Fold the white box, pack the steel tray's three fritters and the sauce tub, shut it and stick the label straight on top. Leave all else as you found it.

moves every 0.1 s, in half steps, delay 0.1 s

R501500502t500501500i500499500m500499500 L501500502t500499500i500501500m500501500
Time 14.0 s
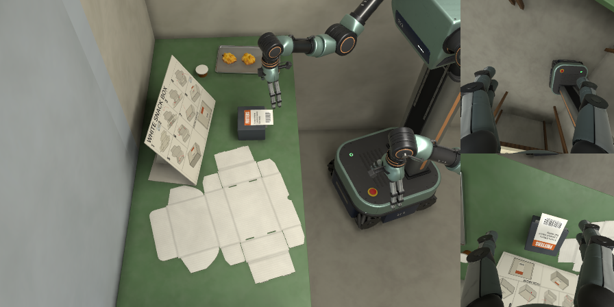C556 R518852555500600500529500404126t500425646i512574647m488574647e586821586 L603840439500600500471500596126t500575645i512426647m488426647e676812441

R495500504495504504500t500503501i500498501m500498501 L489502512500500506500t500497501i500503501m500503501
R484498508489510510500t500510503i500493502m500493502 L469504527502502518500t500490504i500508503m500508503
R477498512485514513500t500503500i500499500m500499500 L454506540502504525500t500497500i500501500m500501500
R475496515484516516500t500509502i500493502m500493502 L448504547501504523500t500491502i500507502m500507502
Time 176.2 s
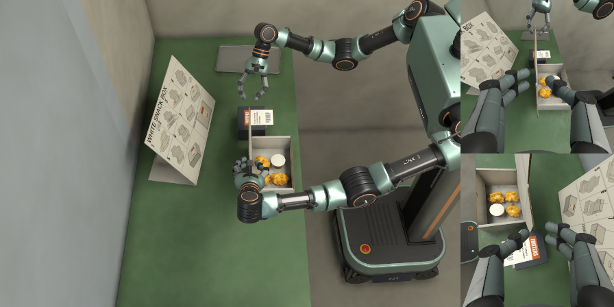C556 R499840539472575440404479519025t500478646i512521646m488520646e590825571 L496822454504544590600504494025t500522645i512480647m488480647e572799415

hold
L504500501500500500500
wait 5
R503502503 L503502501
hold
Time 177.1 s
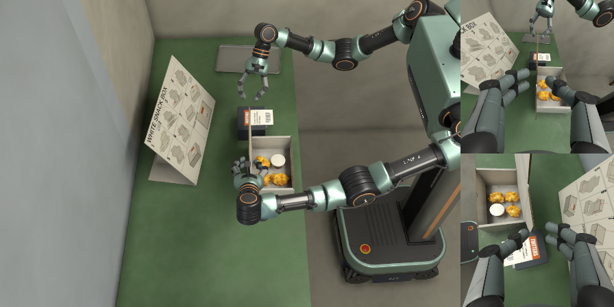C556 R499840539472575440404479519026t500478646i512521646m488521646e590825571 L495821454503543590600502496025t500522645i512480647m488480647e572798415

hold
hold
R502500499 L503514528t500499500i500502500m500502500
L504526558499500498500t500494498i500505498m500505498
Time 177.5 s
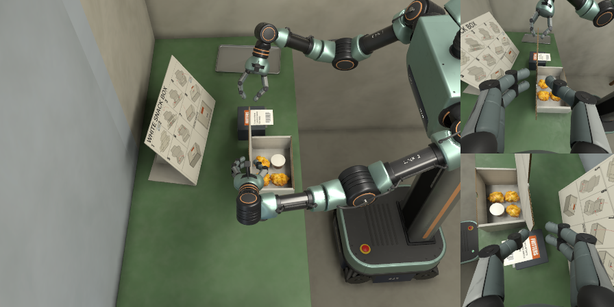C556 R499840540472575440404479519026t500478646i512521646m488521646e590825571 L495822454503543590600502496025t500522645i512480647m488480647e572798415

L504532570501498496500t500496500i500504500m500504500
L502528563t500499500i500502500m500502500
L502518539t500495499i500505499m500505499
L504508513501500502500t500497501i500504500m500505500
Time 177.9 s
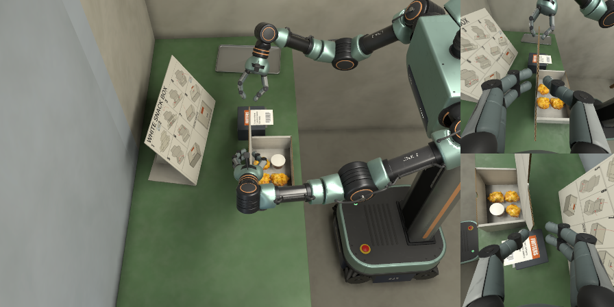C556 R499840540472575440404479519026t500478646i512521646m488521646e590825571 L495827467503543590600500496017t500518645i512484646m488483646e573803422

L508502497501500508500t500497501i500504501
L510502499501500515500t500498501i500503501m500503501
L515500499501500523500t500496500i500504500m500504500
L520502498502500531500t500495500i500505500m500505500
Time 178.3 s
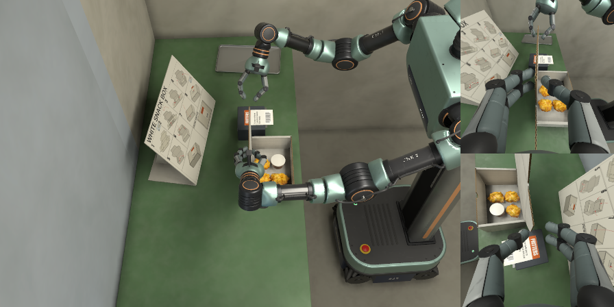C556 R499840539472575440404479519026t500478646i512521646m488521646e590825571 L496828468501543590600505496009t500514645i512488647m488488647e575807423

L523504499502502537500t500495500i500505500m500505500
L523506499502502539500t500495500i500506500m500505500
L521506499502500539500t500498499i500504498m500502499
L519508500502500539500t500492496i500509496m500505497
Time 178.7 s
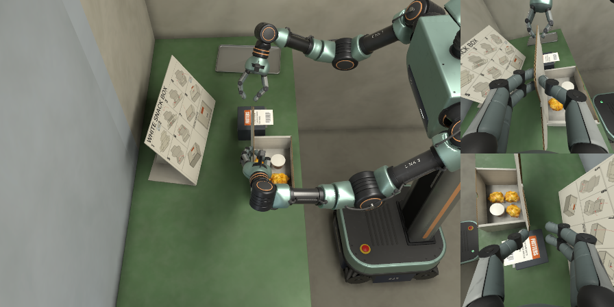C556 R499840539472575440404479519026t500478646i512521646m488521646e590825571 L500829468491541591595530496001t500510646i512490648m488493647e583819421

L519512500502500539500t500486493i500514493m500509495
L518514498502500537500t500485492i500516492m500509495
L516518499501500540500i500517492m500509496
L514520497501500540500t500486493
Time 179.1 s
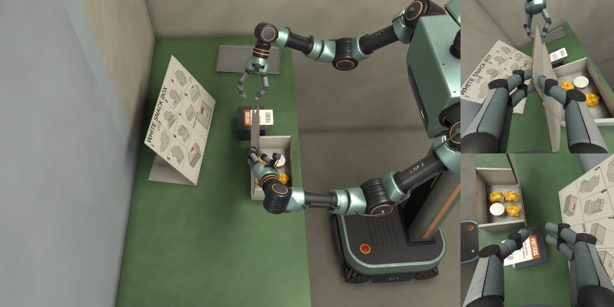C556 R499840540472575440404479519026t500478646i512521646m488521646e590825571 L503829468480535592583556497000t500508645i512489648m488496645e592828420

L514524497502500537500i500519492
L512528498500500538500t500487494
L510532499500500538500
L509534497500500538500t500488494i500521491
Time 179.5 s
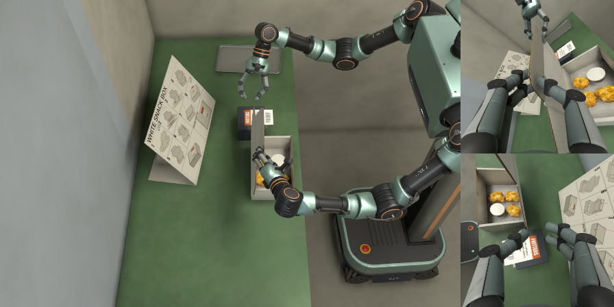C556 R499840539472575440404479519026t500478646i512521646m488521646e590825571 L506831468471526592563578498000t500507644i512488648m488495645e600833419

L508536497500500538500
L506536498498500539500
L506534498500500538500i500517492m500512495
L504534499500498538500
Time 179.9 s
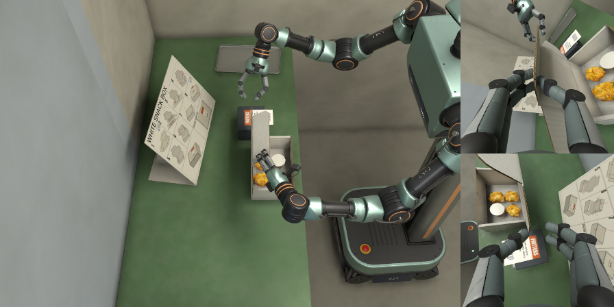C556 R499840540472575440404479519026t500478646i512521646m488521646e590825571 L508835468465516592539592499000t500507644i512491647m488493646e607837419

L501532497501498535500
L501532497501500534500i500515493m500514494
L499532498500500532500
L499532498500500532500
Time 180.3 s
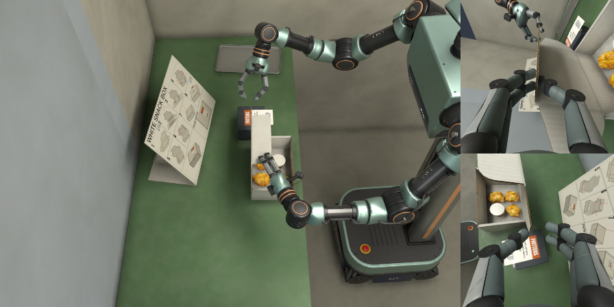C556 R499840540472575440404479519026t500478646i512521646m488521646e590825571 L508838468462506592515599500000t500507644i512492647m488492646e610839419

L497530499500500532500
L496530499500500532500i500513494m500516493
L493528498500500532500
L491528499499500530500
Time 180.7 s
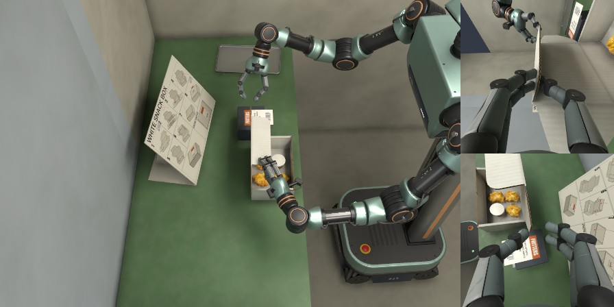C556 R499840540472575440404479519026t500478646i512521646m488521646e590825571 L508843468461494592487599501000t500507645i512493646m488491647e609839420

L489528499501500529500
L489530499501500527500
L485530499498500526500i500511495m500516493
L485528499497498522500t500491496i500508496m500512495
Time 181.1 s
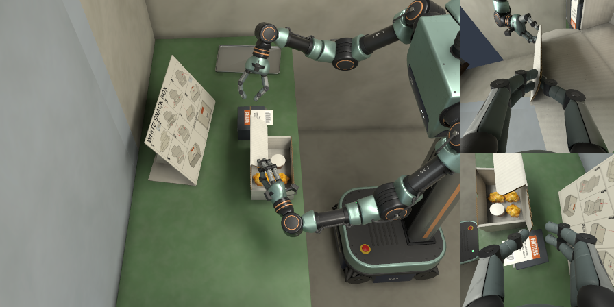C556 R499840539472575440404479519026t500478646i512521646m488521646e590825571 L506846468464484592464593502000t500507645i512494646m488490647e603836422

L496516499499500503500t500497499i500503499m500505499
L510504499498502482500t500501500i500499500m500501500
L518494498498502469500t500502500i500498500m500500499
L518486498498502469500t500500499i500501500m500503499
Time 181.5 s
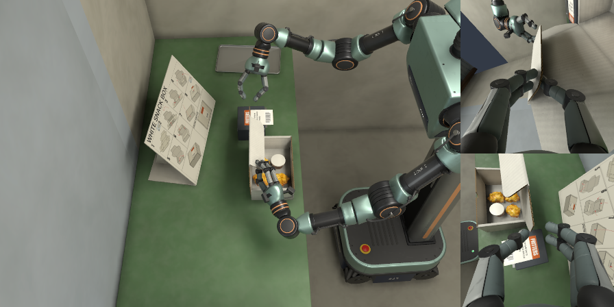C556 R499840539472575440404479519026t500478646i512521646m488521646e590825571 L505848468465483592460592502001t500508645i512493647m488487648e601834422

L513482496498500469500t500501500i500500499m500502499
L510482492500500468500t500504500i500498499m500499499
L509482489499500466500t500508501i500492499m500495499
L506482485499500466500t500505501i500495499m500497499
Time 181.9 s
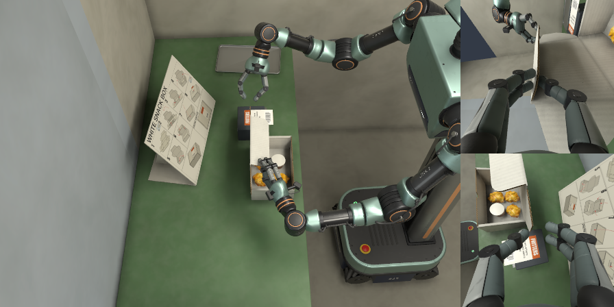C556 R499840540472575440404479519026t500478646i512521646m488521646e590825571 L507845467462491592478598501004t500509645i512490647m488487648e608838420

L504480480499500466500t500508501i500491499m500494500
L504480473498500469500t500505500m500497500
L501480464498500467500t500507500i500492499m500495500
L497482459498498467500i500497500m500497500
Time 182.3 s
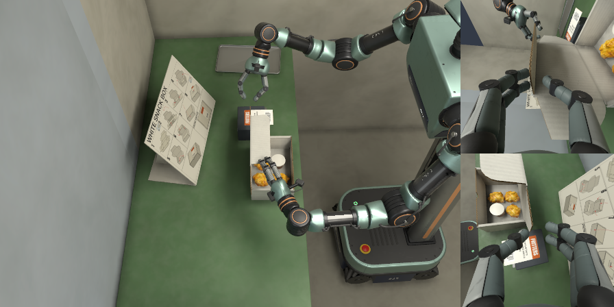C556 R499840540472575440404479519026t500478646i512521646m488521646e590825571 L508841464461501592503600500019t500517646i512480646m488481647e610838416

L494488464497496465500i500500501
L491494472494492464500i500502501
L488498477494490464500
L489498478492490465500
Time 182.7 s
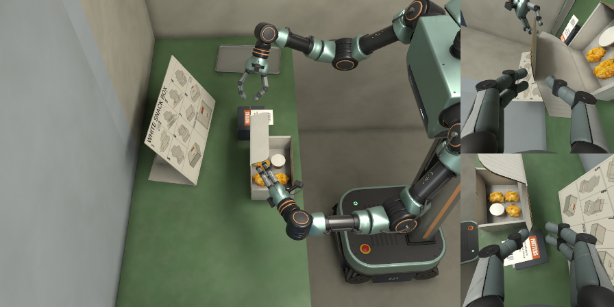C556 R499840539472575440404479519026t500478646i512521646m488521646e590825571 L507838456461513591528596498028t500522646i512476646m488478647e609836410

L489500480492490465500
L489500480492488465500
L490502482492488465500
L489502485491486465500
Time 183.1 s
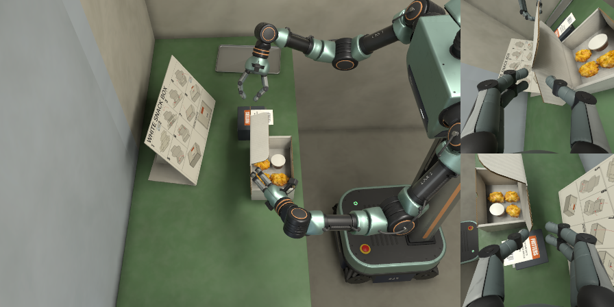C556 R499840539472575440404479519026t500478646i512521646m488521646e590825571 L504838451460531586555583496028t500523646i512478647m488478647e606834408

L489502485491486465500
L489502487491486465500
L489504487493486466500
L489502487491484467500
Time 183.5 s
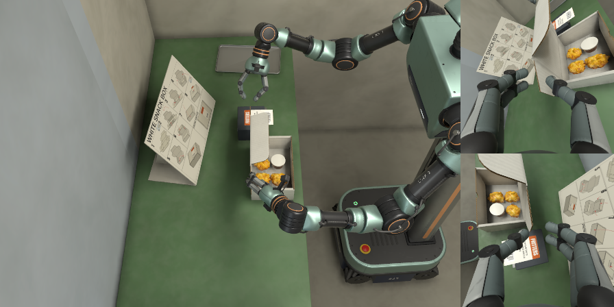C556 R499840539472575440404479519026t500478646i512521646m488521646e590825571 L501839447461546580575566498028t500523646i512478647m488478647e601831408

L491502486491484465500
L491502486491484465500
L491502486491484467500
L492502488491482467500
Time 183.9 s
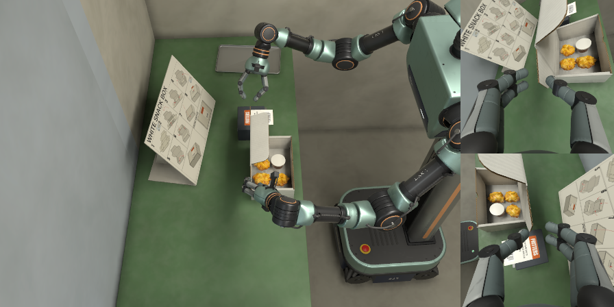C556 R499840539472575440404479519026t500478646i512521646m488521646e590825571 L499839444466560572589545504028t500523646i512478647m488478647e594827410

L492502488491482467500
L492502490490484470500
L496502493494490481500
hold
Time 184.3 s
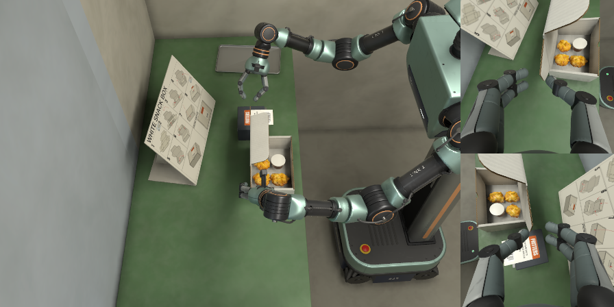C556 R499840539472575440404479519026t500478646i512521646m488521646e590825571 L497840441473572564596524514028t500523646i512478647m488478647e588822413

hold
hold
R503514489t500502499 L502516512499500498500t500498499i500502499m500502499
R501530478499502498500t500507498i500496499m500496499 L500530525t500493498i500505499m500505499
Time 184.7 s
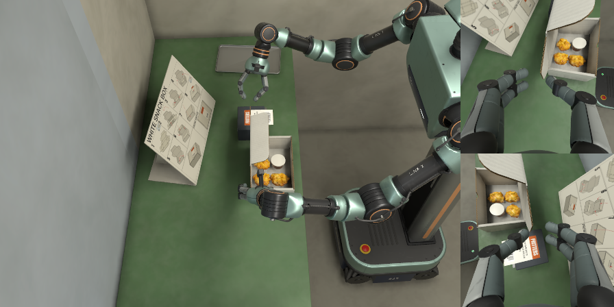C556 R499840539472575440404479519026t500478646i512521646m488521646e590825571 L496840441474573563597521515028t500523646i512478647m488478647e587821413

R501538472t500501500i500500501m500500501 L499536530499500498500t500499500i500501500m500501500
R501536472499502498500t500505498i500496499m500496499 L501534527499500498500t500495499i500504499m500504499
R503534472497502499500t500501501i500498501m500498501 L502534527499500498500t500499501i500502501m500502501
R502532474t500501500i500499500m500499500 L502532527499500498500t500497501i500504501m500504501
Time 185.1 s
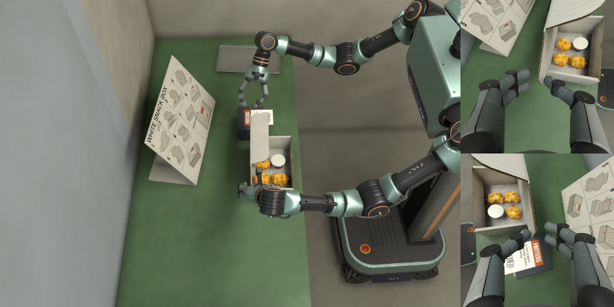C556 R499847534472575440404481520020t500482645i512519646m488519646e591828566 L496847446476574563597519515021t500519645i512481646m488481646e587822417

R503520484t500507498i500494498m500494498 L502522518t500500501i500500501m500500501
R503508495t500501500i500498500m500498500 Lt500491497i500507498m500507498
Rt500506498i500494498m500494498 Lt500499500i500502500m500502500
Rt500499502i500500501m500500501 Lt500498501i500504500m500504500
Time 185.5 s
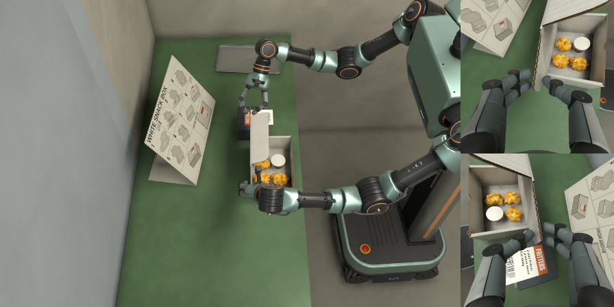C556 R499851531472574439404481521011t500487644i512515645m488515645e592829564 L496851450477575562597518515014t500515645i512484646m488484647e588823420

Rt500501502i500497501m500497501 Lt500498502i500504501m500504501
Rt500501502 Lt500496500i500505500m500505500
Rt500504501i500496501m500496501 Lt500495500i500505500m500505500
Rt500505500i500495500m500495500 Lt500494500i500506500m500506500
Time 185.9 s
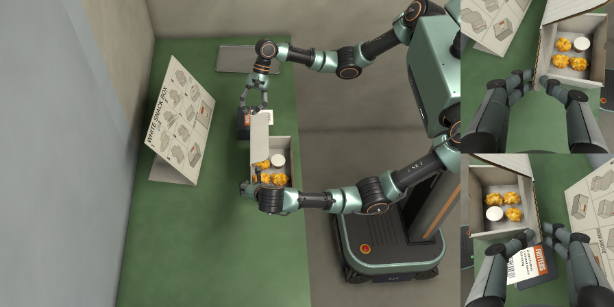C556 R499851531472574439404481521008t500487646i512513646m488513646e592829564 L496851450476575562597518515005t500511646i512489647m488489647e588823420

Rt500506500i500495500m500495500 Lt500497500i500505500m500505500
Rt500501500i500494500m500494500 Lt500494496i500505497m500506497
Rt500504498i500497499m500497499 Lt500487492i500510494m500510494
Rt500512494i500492496m500492496 Lt500481489i500513492m500514492
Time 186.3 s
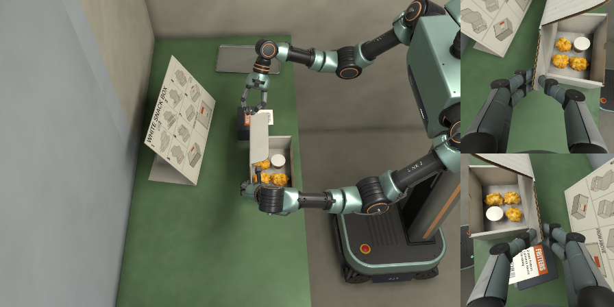C556 R499851531472574439404481521001t500491646i512508647m488509647e592829564 L496851450476575562597518515000t500509646i512493647m488492647e588823420

Rt500519489i500488493m500488493 Li500513494
R504500499500502500500t500520489i500487493m500487493 L504500499500498500500
R512500498501516497500i500486493m500486493 L511500501499486498500t500483491
R520500496500530494500 L518500503498472494500
